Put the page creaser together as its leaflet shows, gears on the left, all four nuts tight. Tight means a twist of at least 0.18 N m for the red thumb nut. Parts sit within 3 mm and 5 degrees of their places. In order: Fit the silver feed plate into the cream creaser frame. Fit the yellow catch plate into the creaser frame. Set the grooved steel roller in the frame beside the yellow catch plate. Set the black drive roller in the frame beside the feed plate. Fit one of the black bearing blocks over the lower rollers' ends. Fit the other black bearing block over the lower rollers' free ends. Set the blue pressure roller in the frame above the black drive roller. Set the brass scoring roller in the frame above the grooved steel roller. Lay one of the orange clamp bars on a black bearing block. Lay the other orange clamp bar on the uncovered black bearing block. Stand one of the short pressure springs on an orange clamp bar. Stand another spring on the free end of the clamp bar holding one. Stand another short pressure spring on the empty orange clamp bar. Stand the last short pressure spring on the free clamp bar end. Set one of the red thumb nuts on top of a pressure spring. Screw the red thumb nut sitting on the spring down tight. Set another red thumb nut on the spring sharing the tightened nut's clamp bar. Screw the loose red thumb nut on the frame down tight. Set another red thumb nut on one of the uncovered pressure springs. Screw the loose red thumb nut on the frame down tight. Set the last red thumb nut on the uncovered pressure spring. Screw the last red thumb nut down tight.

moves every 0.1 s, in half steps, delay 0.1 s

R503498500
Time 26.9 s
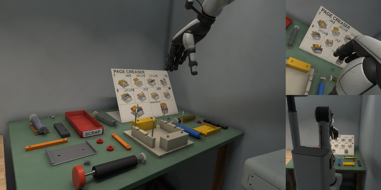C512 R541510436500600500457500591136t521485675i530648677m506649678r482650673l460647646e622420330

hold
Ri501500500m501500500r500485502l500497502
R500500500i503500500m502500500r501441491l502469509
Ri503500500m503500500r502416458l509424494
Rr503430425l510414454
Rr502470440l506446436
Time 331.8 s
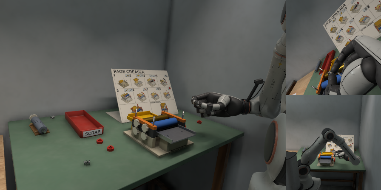C512 R557545426413514453452500588000t525552655i526579656m509562596r486559585l470557577e597466365

R445520515t500504498i500495498m500501496r500501496l500501497
R474526505t500505498m500501496l500501497
R493516499r500501497
Rt501505498i501495497m500500498l500501498
Rt501504498m500500498r499501498
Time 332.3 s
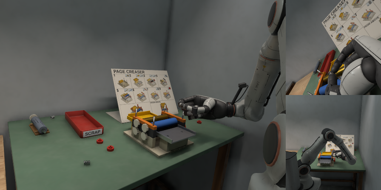C512 R547550430413514453453500588000t524552655i526579657m509564591r486560581l469558574e593467369

Rt501502499i501497498m500500499r499500500l501500500
Ri500498499m500500503r500499502l501499502
Rt500502499m500499505r500499503l501499503
Rm500499505r500499503l501499503
R501500498r500499503
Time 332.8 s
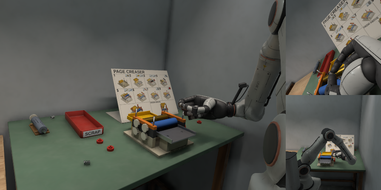C512 R547550430412514454453500588000t525551655i526579656m509563593r486560583l469558575e593467369

hold
hold
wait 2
R500502500
R499504502498500499500
R499506502
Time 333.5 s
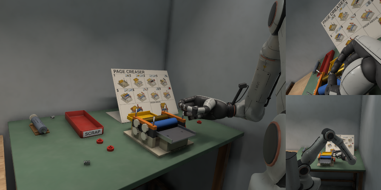C512 R547551430412514454453500588000t525552655i526579656m509562595r486559585l469557576e593467369

hold
R498502499
R498502499
R501502498
R501502498
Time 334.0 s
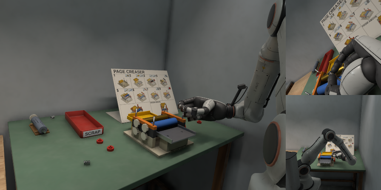C512 R547552430413514454453501588000t525552655i526579656m509562595r486559585l469557576e593468370

R500502497
R498502499
R498504499
hold
R500502497
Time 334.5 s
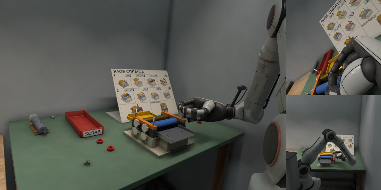C512 R547553430413514454453501588000t525552655i526579656m509562595r486559585l469557576e593469371

R501504498
R503508500
R503510500
R501510498
R500510497
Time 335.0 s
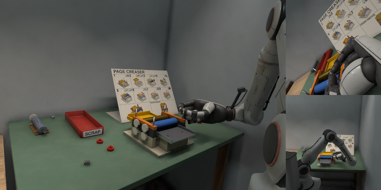C512 R547556431413514454453501588000t525551655i526579657m509562595r486559585l469557576e594470372

R500510497
R498510499
R500510500
R500510497
R500508497
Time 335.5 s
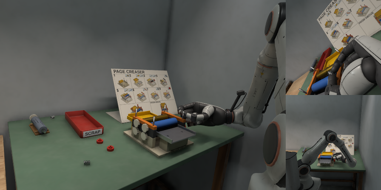C512 R547559431413514453453501588000t525551655i526579657m509562595r486559585l469557576e594472374

R500506497
hold
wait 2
Rt500501500i500499499l500500501
Rt501500500i500499500l500500499
Rt500499500i500501500l500500499
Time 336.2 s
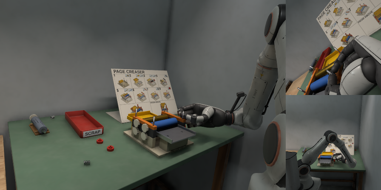C512 R547560430413514454453501588000t525551655i526579657m509562595r486559585l469557577e595473374

Rt500498500i500502500l501500500
Rt500497500i500503500
Rt500497500i500504500
Rt500496500i499506500m500499504r500500503l500499502
Rm500499507
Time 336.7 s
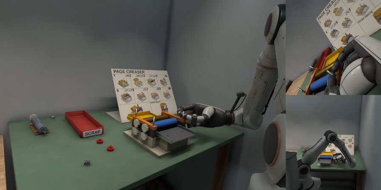C512 R547560430413514454453501588003t525548655i526583657m509562595r486559585l469557577e595473374

Rm500500508l500499502
Rm500500503r500500503l501500502
Rm499500503l501500502
Rt500501500m499500502r500500503l501500502
Rr500500503l500500502
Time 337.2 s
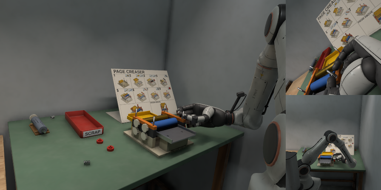C512 R547560430413514454453501588008t525545655i525587657m509561604r486558590l470556580e595473374

Rm500501501l500500502
Rr500499502l500500503
R503496500
R506490502m500500501r500499501
R509484505
R512482504
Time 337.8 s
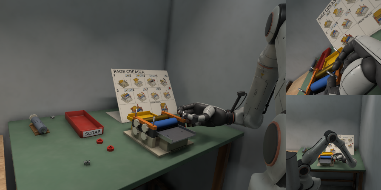C512 R548559431413514454453501588007t525546655i525588657m509562605r486557593l469556584e595473374

R517476508
R526464512l501499500
R530460513
R526466512
R515476507
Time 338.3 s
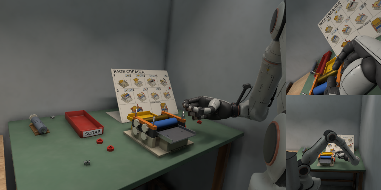C512 R555551434412514454454501589007t525546655i525588657m509561605r486557594l470555584e596471371

R506488502
R501496498500500503500
hold
hold
R498498499t500499501i500502502m500500501
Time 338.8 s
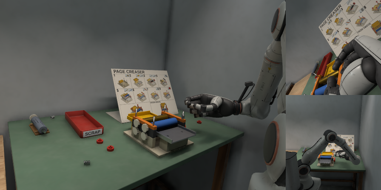C512 R556549435412513454453501588007t525546655i525588657m509561605r486557594l470555584e597471371

Rt500489511i498514514m499502513
Rt499470521i501536522m498519547
Rt500452520i507550517m498559567
Rt498452508i506540505m499579554
Rt497469499i507522498m502557524
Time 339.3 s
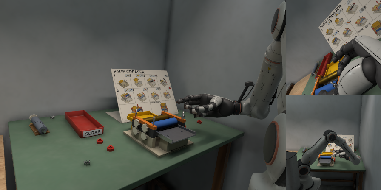C512 R556549435412513454453501588089t524506678i528635680m507598668r486557594l470555584e597471371

Rt497486497i504508498m502531502
Rm502514499
hold
hold
hold
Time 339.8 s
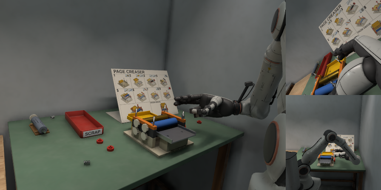C512 R556549435412513454453501588136t521484675i533649677m509649678r486557594l470555584e597471371

R500496497503504492500
R501496498505508486500
R502492497509512479500
R502492497511516473500
R502490497511518470500
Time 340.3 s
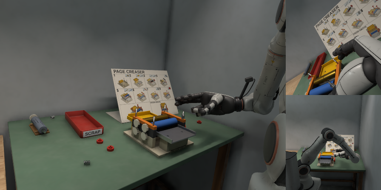C512 R557549436412526461460502592136t521484675i534649677m509649678r486557594l470555584e595466366

R501492498511518470500
R501492498510518467500
R500492497509518466500
R498490499507518468500
R498492499507518468500
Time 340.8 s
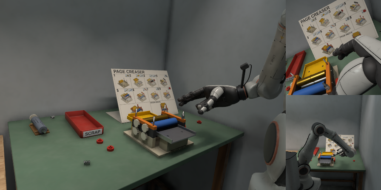C512 R558549437418554479477504597136t521484675i534649677m509649678r486557594l470555584e586452349

R498492499506518466500
R497492500503518467500
R497494500503518467500
R497496500501518466500
R497494500500518467500
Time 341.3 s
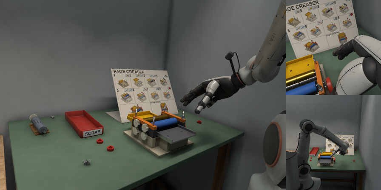C512 R559548438436576494496505600136t521484675i534649677m509649678r486557594l470555584e575445330

R496494502499518466500
R496496502497518465500
R496496502497516468500
R496496502498514470500
R499498502495512474500
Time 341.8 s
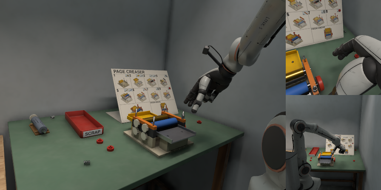C512 R559548439461592501515506599136t521484675i534649677m509649678r486557594l470555584e569443315

R499498502496512476500
R498498503496512476500
R498498503494512478500
R499500504493510479500
R500500503495508481500
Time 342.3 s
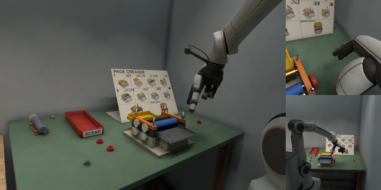C512 R560548440481598500528505596136t521484675i534649677m509649678r486557594l470555584e569443311

R500500503497506488500
hold
R501500498498500499500
hold
hold
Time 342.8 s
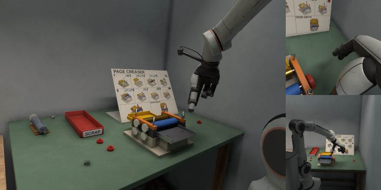C512 R560548441488599498532505595136t521484675i534649677m509649678r486557594l470555584e569443313

hold
hold
R501502498
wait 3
B502497500
B507489500
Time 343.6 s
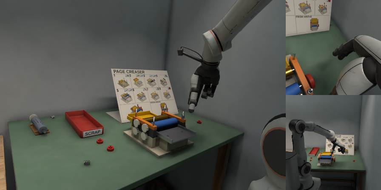C512 R560548440488599498531505595136t521484675i534649677m509649678r486557594l470555584e569443313

B514477500
B521465500
B527457500
B530452500
B531450500
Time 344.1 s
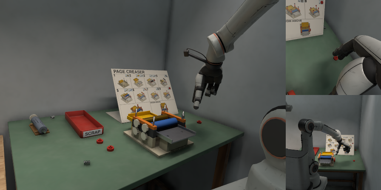C512 R571548457488599499532505595136t521484675i534649677m509649678r486557594l470555584e578443327

B531450500
B529454500
B524462500
B518471500
B511483499
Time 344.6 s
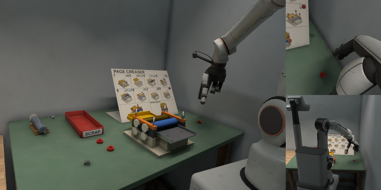C512 R586548482488599498531506595136t521484675i534649677m509649678r486557594l470555584e594443353

hold
hold
hold
hold
R505514506
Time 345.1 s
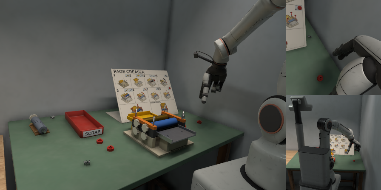C512 R588548484488599498532505595136t521484675i534649677m509649678r486557594l470555584e597443357

R510532513
R512548520
R514554524
R512546520501500498500
R510532513
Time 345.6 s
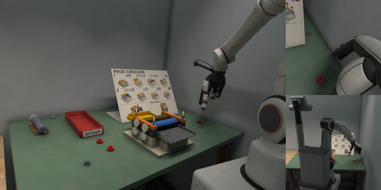C512 R591559489488599497531506595136t521484675i534649677m509649678r486557594l470555584e596444366

R506514505
hold
hold
hold
hold
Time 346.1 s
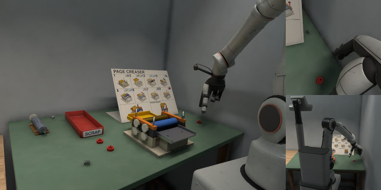C512 R592562490489599498531505595136t521484675i534649677m509649678r486557594l470555584e596444370

hold
R486504515
R474510533
R459520552
R451524563503500500500
R445526571
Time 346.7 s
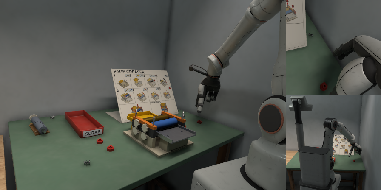C512 R588564495489599498531506595136t521484675i534649677m509649678r486557594l470555584e595445377

R442524574
R448522571504500501500
R454518566
R460514558
R468510551
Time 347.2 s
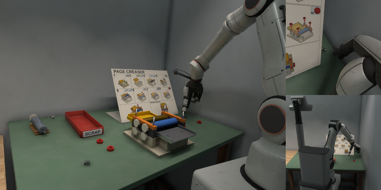C512 R572572517489599499531505595136t521484675i534649677m509649678r486557594l470555584e589453397

R470510548
R474510543
R482512529
R491514515
R496516505
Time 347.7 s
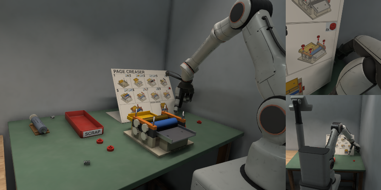C512 R564576529489599499531504595136t521484675i534649677m509649678r486557594l470555584e585460408

R500514500
R501512498
R501512498
R499508494
R500502487
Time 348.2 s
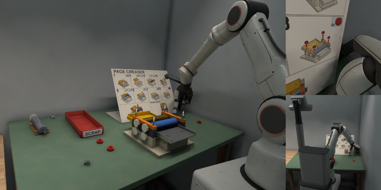C512 R564580530489599500531504595136t521484675i534649677m509649678r486557594l470555584e585462410

R502500481
R505500481m500498500
R508500481
R510500480m499498500
R510500480
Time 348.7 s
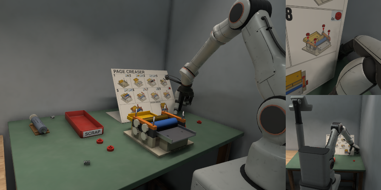C512 R564580526489599501531503595136t521484675i534649677m509650678r486557594l470555584e585460408

R509500482m499498501
R509500482
R510500480
R510500480
R510500480
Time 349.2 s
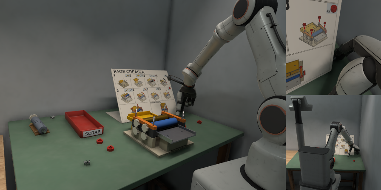C512 R567580522489599501531503595136t521484675i534649677m509650678r486557594l470555584e586457404

R509500479
R509500479
R508500481
R506500479
R504500478
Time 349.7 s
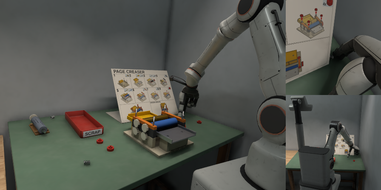C512 R569580516489599501531503595136t521484675i534649677m509649678r486557594l470555584e587455401

R504500478
R502500478m500498500
R500502477
R499500479
R499500479m500499500
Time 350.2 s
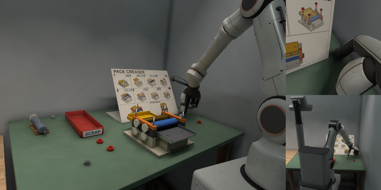C512 R569580511489599501531503595136t521484675i534649677m509649678r486557594l470555584e588453397

R499500479
R497500478
R496500479
R496500479498500499500
R499500479
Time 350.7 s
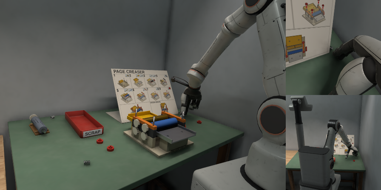C512 R569580506489599500531503595136t521484675i534649677m509649678r486557594l470555584e588451393

R499500479
R499500479
R499500479m500500501
R499500479
R499500482
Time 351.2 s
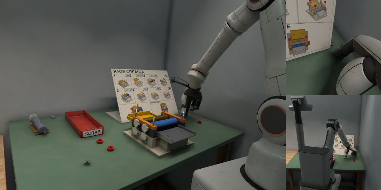C512 R568580500489599500531503595136t521484675i534649677m509649678r486557594l470555584e588450389

Rm500499500
hold
R500502497
hold
hold
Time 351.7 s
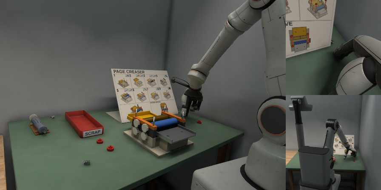C512 R568580498489599500531503595136t521484675i534649677m509650678r486557594l470555584e589449388

R501492498m500498500
R501480498
R501468498
R502466497m500501500
R501478498
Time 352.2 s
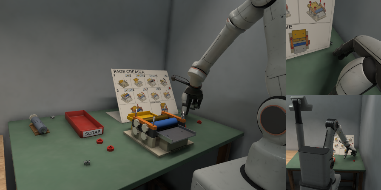C512 R568576498489599500531503595136t521484675i534649677m509648678r486557594l470555584e589448385

hold
hold
hold
Ri498500500m499490500
Ri494500500m498463493
